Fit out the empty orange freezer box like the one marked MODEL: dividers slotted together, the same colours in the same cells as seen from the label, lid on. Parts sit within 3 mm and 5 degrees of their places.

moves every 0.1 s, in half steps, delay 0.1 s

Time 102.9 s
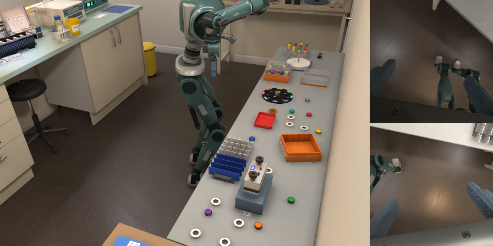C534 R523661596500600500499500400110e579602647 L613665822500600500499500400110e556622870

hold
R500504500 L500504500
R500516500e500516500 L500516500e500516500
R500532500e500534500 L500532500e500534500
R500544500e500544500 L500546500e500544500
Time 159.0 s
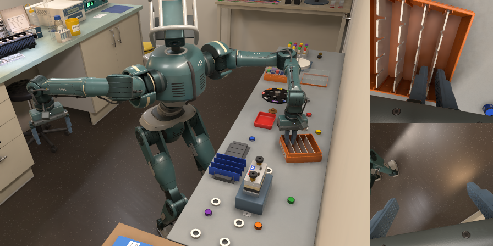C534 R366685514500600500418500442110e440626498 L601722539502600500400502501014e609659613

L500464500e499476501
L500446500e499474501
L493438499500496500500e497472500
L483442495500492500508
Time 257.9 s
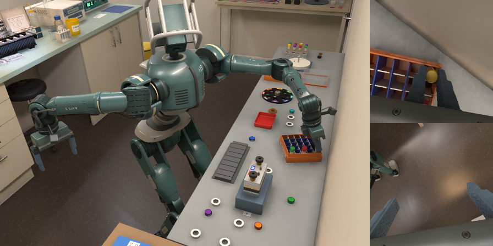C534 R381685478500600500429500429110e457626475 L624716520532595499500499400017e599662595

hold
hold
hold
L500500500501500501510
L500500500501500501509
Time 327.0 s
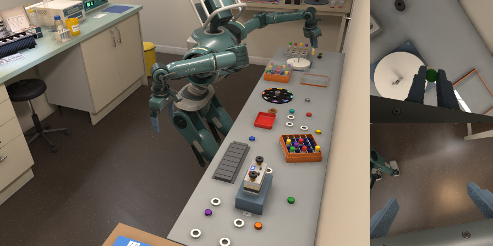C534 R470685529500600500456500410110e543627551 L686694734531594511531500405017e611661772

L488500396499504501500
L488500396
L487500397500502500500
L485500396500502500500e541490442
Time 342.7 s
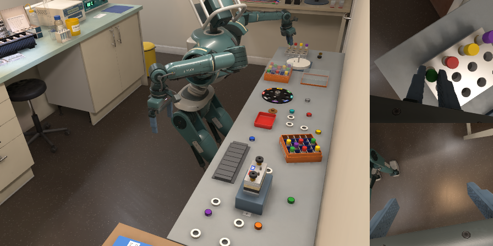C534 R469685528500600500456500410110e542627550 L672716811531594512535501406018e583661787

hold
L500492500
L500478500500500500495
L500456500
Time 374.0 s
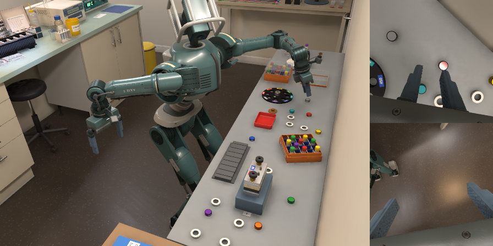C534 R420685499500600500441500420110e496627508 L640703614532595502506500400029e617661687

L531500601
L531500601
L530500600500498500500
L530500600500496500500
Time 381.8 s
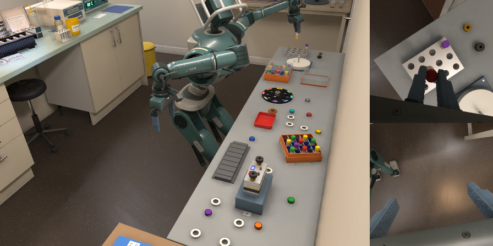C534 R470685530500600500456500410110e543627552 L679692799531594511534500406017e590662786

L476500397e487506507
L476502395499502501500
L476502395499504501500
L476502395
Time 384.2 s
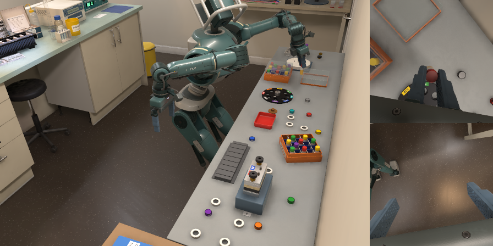C534 R470685530500600500456500410110e543627552 L647691662532594507521500402017e635649732

L476500395e504484399
L474500396497504500500e493472403
L476500397e486474404
L477500396499504499500e481488400
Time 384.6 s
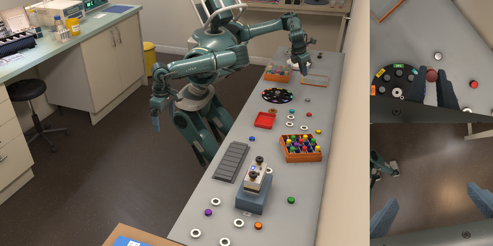C534 R471685530500600500456500410110e543627552 L641691639532595507519501402017e636645709

L477500396e476498400
L477500396500504500500e467500401
L476500397
L479500406499504499500
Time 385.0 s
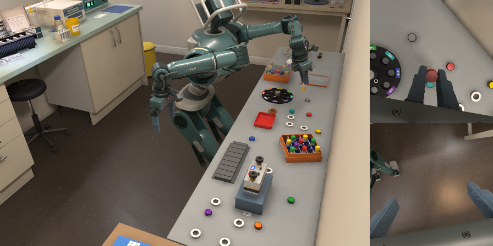C534 R470685530500600500456500410110e543627552 L636691616532595506517501401017e630643686

L483500421
L488500445
L493500466
L498500484
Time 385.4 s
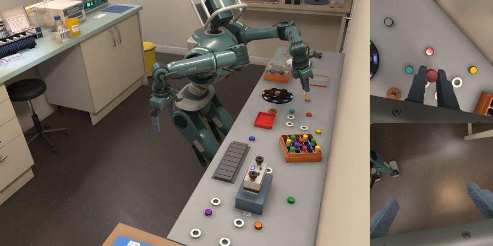C534 R470685530500600500456500410110e543627552 L632691598532594506515501401017e622645670

hold
hold
hold
B500497498
B500491495
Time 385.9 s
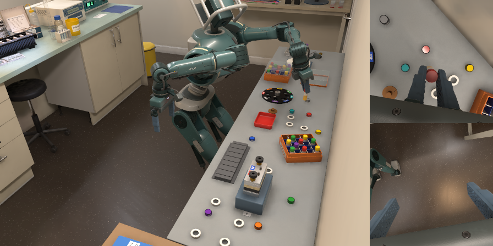C534 R470685530500600500456500410110e543627552 L632691596532594505515500401017e621645668

B500484492
B500479489
B499475486
B499471484
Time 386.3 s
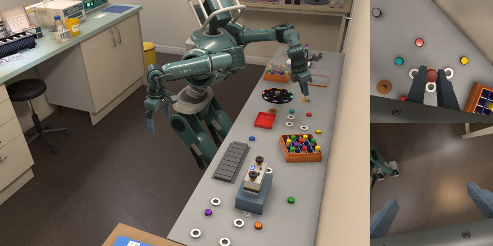C534 R465685526500600500454500411110e538627546 L627691589532594504513500401017e618645661

B499467483
B499466482
B499466481
B500466482
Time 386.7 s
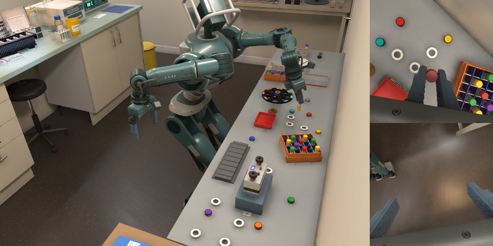C534 R451685517500600500450500414110e525627534 L616692571533594503508500400017e611645644

B500467483
B499470484
B499474486
B500479488
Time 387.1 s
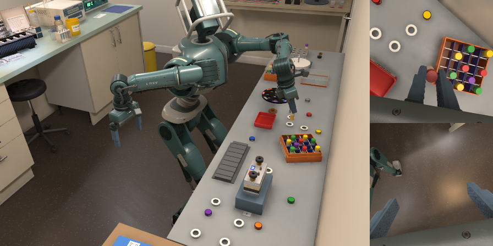C534 R436685508500600500445500416110e511627521 L604692553533594501502500400017e602645627

B500485491
B500490494
hold
hold
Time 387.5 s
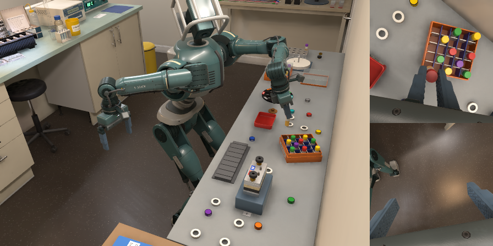C534 R428685504500600500443500418110e503627515 L598691545533594500500500400017e598645618

hold
hold
L499500499500502500500
hold
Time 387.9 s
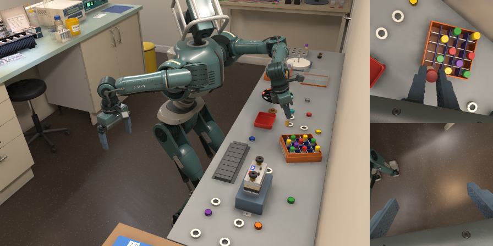C534 R428685504500600500443500418110e503627515 L598691545533594500499500400017e598645618

hold
L501508501
L503516503
L503526503
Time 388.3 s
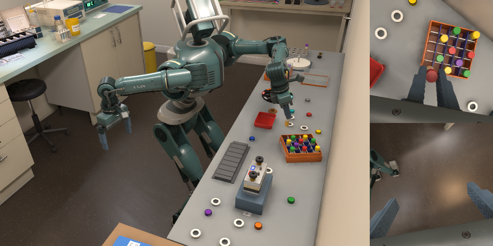C534 R428685504500600500443500418110e503627515 L598692545533594500499500400017e598645618

L503530503
L503526503
L501518501
hold
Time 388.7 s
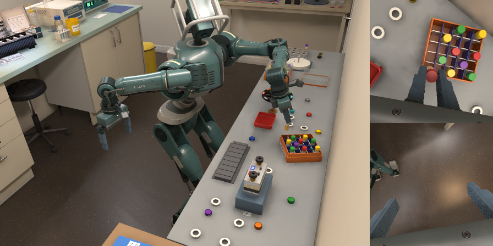C534 R428685504500600500443500418110e503627515 L598698545533594500499500400017e599648618

L500502500
hold
hold
L500506500
L499514501
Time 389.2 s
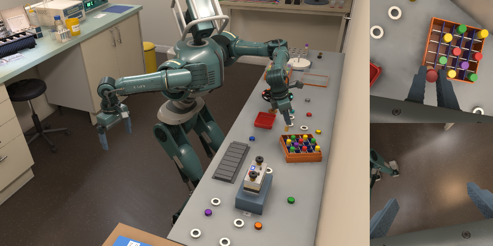C534 R428685504500600500443500418110e503627515 L598699545533594500499500400017e600649618

L499526501
L499538499499498501500
L499550499
L500554500
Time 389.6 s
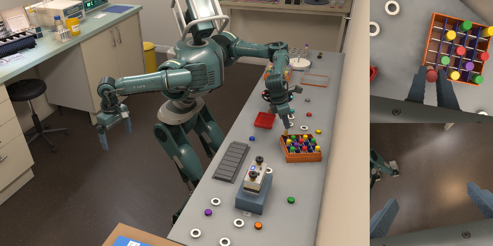C534 R428685504500600500443500418110e503627515 L598706545532595499500500400017e600652618

L500548500e501518499
L499540499
L499526499
L500516500
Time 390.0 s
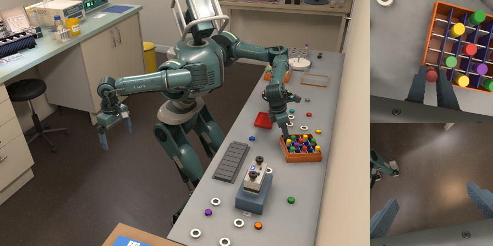C534 R428685504500600500443500418110e503627515 L598716545532595499499500400017e601657618

hold
hold
L500500500500500500510
L500500500500500500509
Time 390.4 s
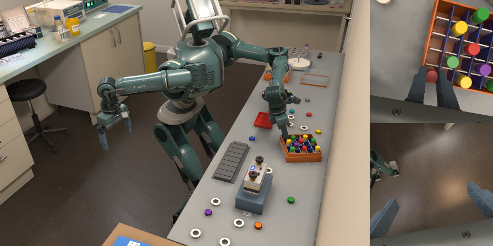C534 R428685504500600500443500418110e503627515 L598717545532595499499499400017e601658618

hold
hold
L500498500
L500490500
L501480501
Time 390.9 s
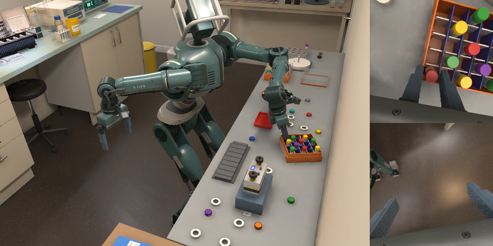C534 R428685504500600500443500418110e503627515 L598717545532595499499499400026e601658618

L504466507
L509456517
L520458538
L530468559500498500503
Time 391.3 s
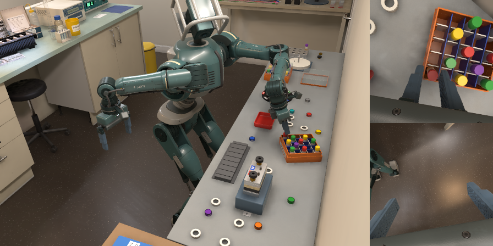C534 R428685504500600500443500418110e503627515 L599710547532595499499499400026e602654620

L541482577e550482572
L547492591500498500500e554486586
L551500597501496501500e551494595
L551502597e543498595
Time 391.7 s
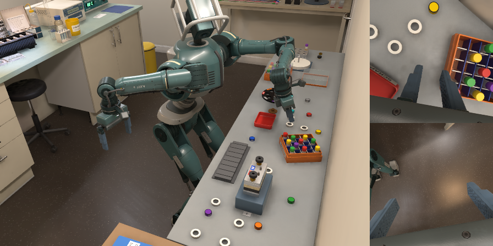C534 R428685504500600500443500418110e503627515 L607705563533595499500499400029e613651635

L551502597503496500500e535500597
L551500597e528504598
L552500596500498500500e520500601
L552500596500496500500
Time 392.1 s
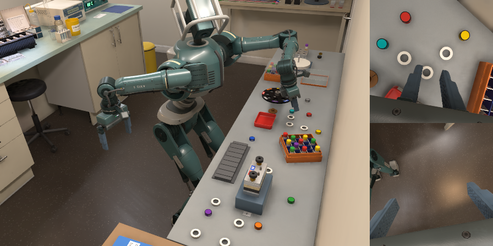C534 R428685504500600500443500418110e503627515 L618705584532595500503499400029e621651657

L550500596
L550500596501498501500
L550500596501498501500
L551500597501496499500
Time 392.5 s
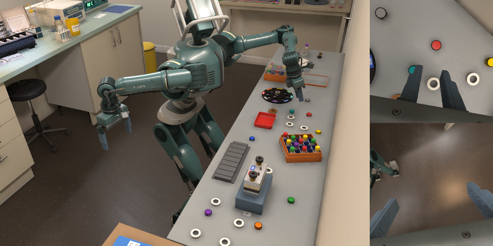C534 R428685504500600500443500418110e503627515 L630705606532595501505499400029e622652680

L550500596501496499500e477508594
L551500595e472506589
L551500595500498500500
L551500595500496500500
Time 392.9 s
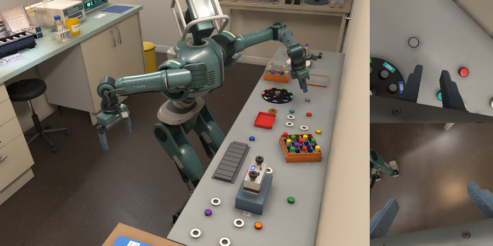C534 R428685504500600500443500418110e503627515 L641705627533595502507500400029e617655701

L551500597
L550500596501496501500
L551500595
L551500595500498500500
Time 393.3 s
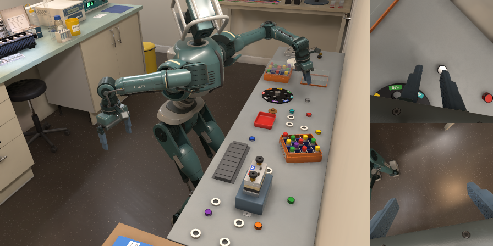C534 R428685504500600500443500418110e503627515 L652705649532595503509500400029e609659718

L551500595
L552500596501496499500
L552500596
L550500596500496500500
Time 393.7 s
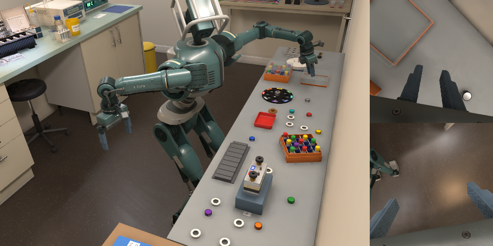C534 R428685504500600500443500418110e503627515 L664705670532595503511500401029e601662728

L550500596
L552500596501498499500
L552500596501498499500
L551500595501496499500
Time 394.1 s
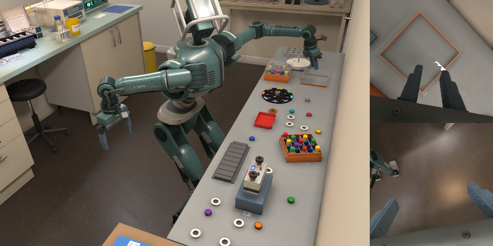C534 R428685504500600500443500418110e503627515 L675705691532595504513500401029e596663732

L551500597
L551498595500498500500
L546498585500498500500
L540500571501498499500
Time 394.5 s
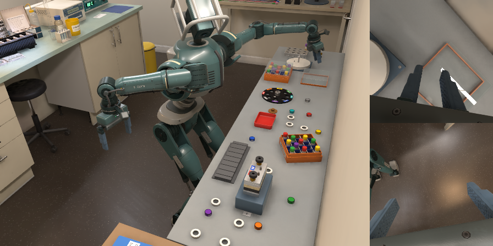C534 R428685504500600500443500418110e503627515 L686705713531595505515500401029e597663731

L528500549
L518498528501498499500
L509498514
hold
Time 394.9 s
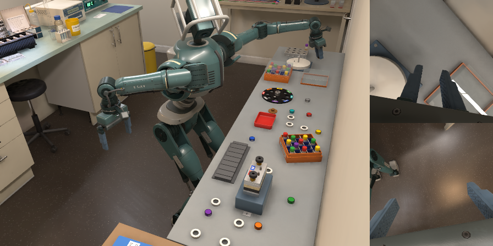C534 R428685504500600500443500418110e503627515 L692705725532595505516500401029e600662728

hold
hold
B500502501
B500505503
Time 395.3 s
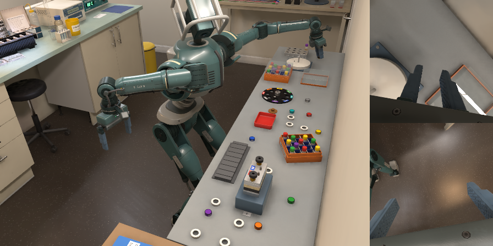C534 R428685504500600500443500418110e503627515 L692705725532595506517500401029e600662728

B500510506
B500516508
B500522511
B500526514
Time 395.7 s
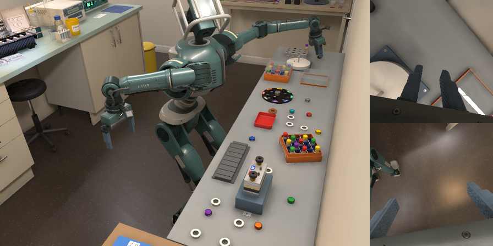C534 R432685506500600500444500417110e507627518 L693705731532595506518501402029e601662733

B500529516
B500532517
B500534518
B500536519
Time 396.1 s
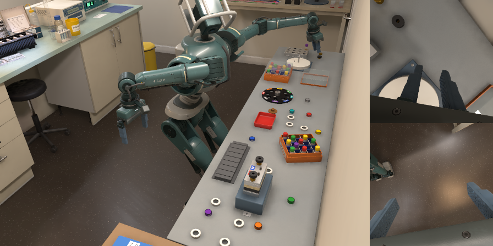C534 R445685514500600500448500415110e520627529 L696705750531595508523500403029e604662748

B500536519
B500534519
B500533518
B501531516
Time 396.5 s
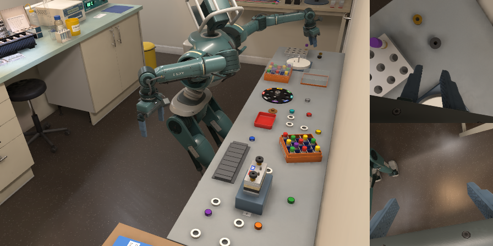C534 R461685523500600500453500412110e535627543 L697705775531595509528500404029e606662766

B501527514
B500523513
B500519511
B500514508
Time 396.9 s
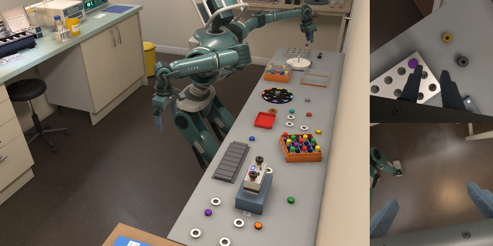C534 R474685532500600500457500410110e546627555 L698705793530595511533500406029e607662781

B500508504
hold
hold
hold
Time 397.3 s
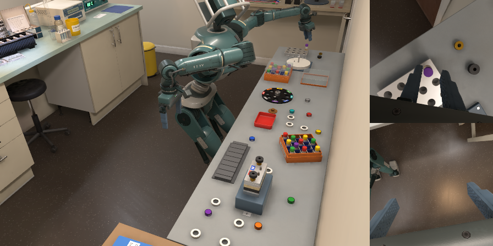C534 R478685535500600500458500409110e550627559 L698705800530595511534500406029e607662786

hold
hold
L499506501
L497514503
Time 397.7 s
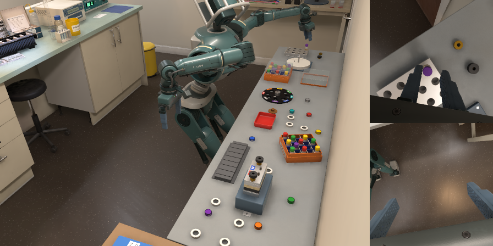C534 R477685534500600500458500409110e550627558 L698705799530595511534500406029e607662785

L496526504
L496536504
L497538503
L499536501
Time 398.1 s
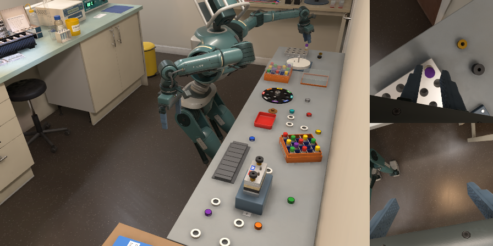C534 R477685534500600500458500409110e550627558 L697710800530595511534500406029e606663786

L499526501499498499500
L499516501
hold
hold
